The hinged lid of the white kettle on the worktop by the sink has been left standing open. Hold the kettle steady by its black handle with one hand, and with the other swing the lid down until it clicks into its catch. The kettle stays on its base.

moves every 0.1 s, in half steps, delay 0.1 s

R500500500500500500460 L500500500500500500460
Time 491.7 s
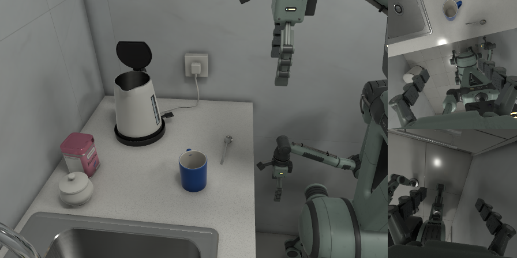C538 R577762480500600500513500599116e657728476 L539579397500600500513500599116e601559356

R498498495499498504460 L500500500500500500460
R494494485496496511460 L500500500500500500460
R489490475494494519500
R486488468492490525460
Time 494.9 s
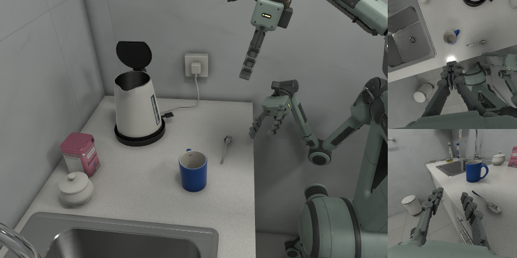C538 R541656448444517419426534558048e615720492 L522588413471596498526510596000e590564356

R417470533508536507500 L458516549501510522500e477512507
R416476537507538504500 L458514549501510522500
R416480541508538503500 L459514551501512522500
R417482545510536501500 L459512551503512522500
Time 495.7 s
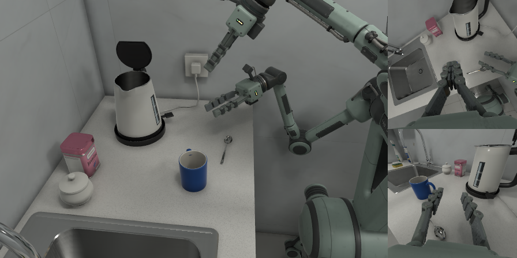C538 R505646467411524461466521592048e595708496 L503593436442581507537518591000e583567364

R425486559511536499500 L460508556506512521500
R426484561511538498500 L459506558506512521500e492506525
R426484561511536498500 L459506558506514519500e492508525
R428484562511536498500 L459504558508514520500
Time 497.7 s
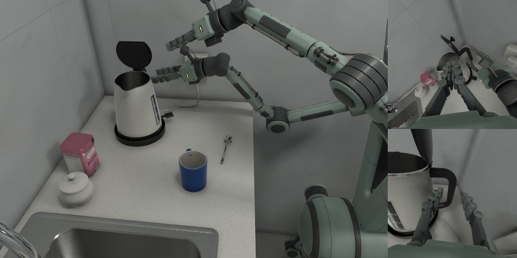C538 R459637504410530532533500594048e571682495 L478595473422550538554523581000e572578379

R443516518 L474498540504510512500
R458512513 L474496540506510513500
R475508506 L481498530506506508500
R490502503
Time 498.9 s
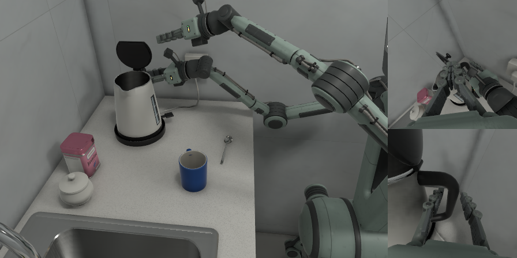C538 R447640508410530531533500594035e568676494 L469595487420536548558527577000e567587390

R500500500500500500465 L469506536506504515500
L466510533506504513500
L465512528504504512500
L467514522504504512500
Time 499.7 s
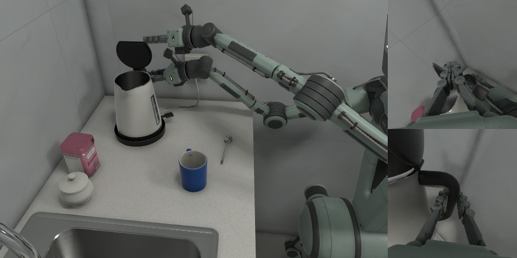C538 R447640508410530531533499595022e568676494 L458599493419524553558529576000e563598398

L493504453505496485500e496482463
L490510442506494481500
L487524434508492477500
R500500500497500501500 L489536435506492477500
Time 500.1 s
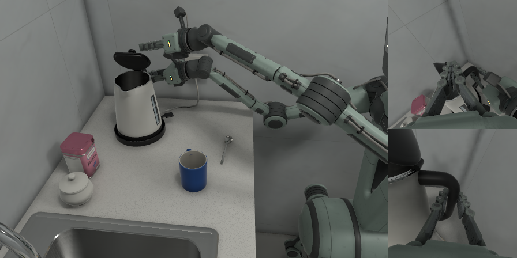C538 R447640508410530532533499594022e568676494 L456602480420533551558516580000e561593386

L490546444506492477500
L490552456507492479500
L491552471506494481500
L494544481505496485500
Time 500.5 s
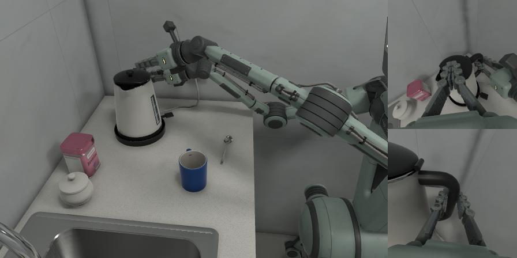C538 R447640508410530532533499594022e568676494 L453613470424543548555503584000e558595378

L499534491503496491500
L499526497
L500522500
L500526500
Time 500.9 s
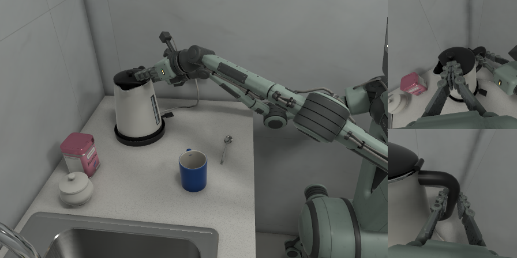C538 R447640508410530532533499594022e568676494 L453617468424544548553500585000e557596377

L500526500
hold
hold
R500500500497500501526 L502496501497500497540
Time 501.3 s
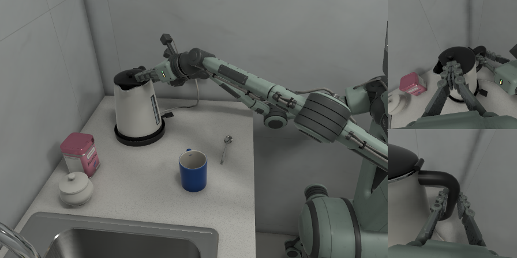C538 R447640508410530532533499594022e568676494 L453618468424543548553500585000e557596376

L504470499497500497540
L511446493499500497540
L519438488498500499540
L529446483500500500540e522464478
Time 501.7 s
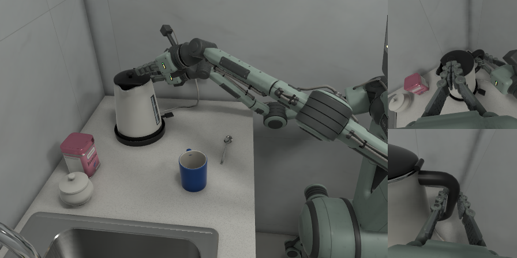C538 R447640508410530532533499594032e568676494 L455609467425545547553500585009e559593376

L538454477500500500540e526456467
L544460471500500500540e528458457
R503498499 L546468469500500500540e527462452
R514496496 L548476470500502500540e529464453
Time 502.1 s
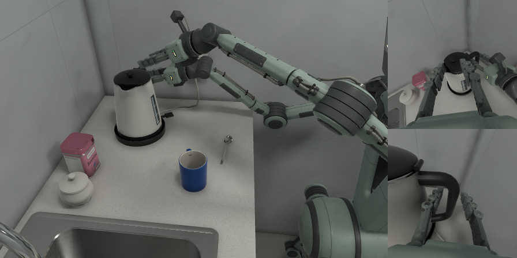C538 R448640508410530531533500594048e568676494 L465600461424545548553500585050e565584367

R529492491 L548482470499502497540
R546484484 L546486471499500497540
R562478479 L540490476500500500540
R576476475 L535494478500500500500
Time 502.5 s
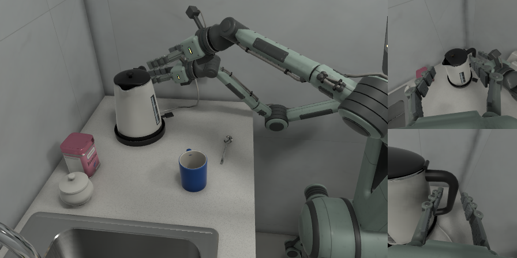C538 R457637504410530531533500594048e571681494 L475597455425545548554500584103e571577357

R582472471 L528494480
R577474473 L522496484
R567478477 L518498489
R548484483 L513498494
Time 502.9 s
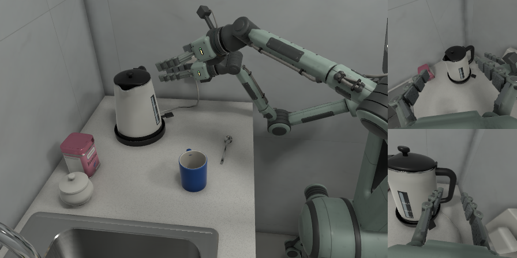C538 R472632499410529531533500594048e573684494 L480596451425545548554500584116e574576353

R532490488 L508498494
R515496494
hold
R500500500
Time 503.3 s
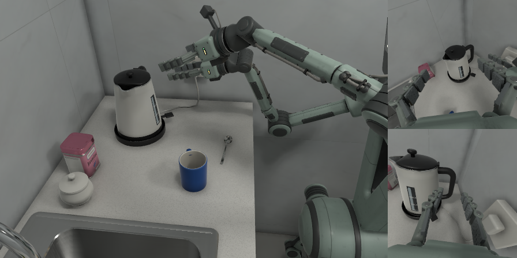C538 R478630497410530531533500594048e573685494 L481596450425545548554500584116e575575351

hold
hold
hold
hold
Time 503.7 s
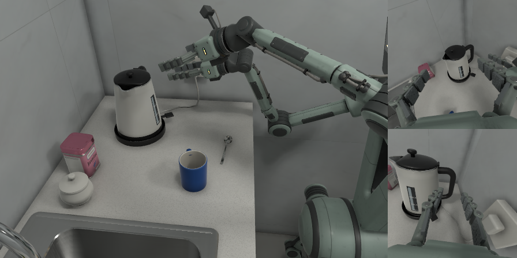C538 R478630497410530531533500594048e573685494 L481596451425545548554500584116e575575351

hold
hold
hold
hold
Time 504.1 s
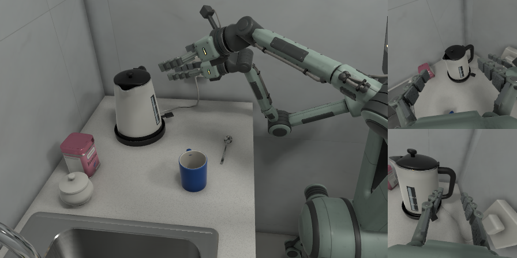C538 R478630497410530531533500594048e573685494 L481596451425545548554500584116e575575351

done
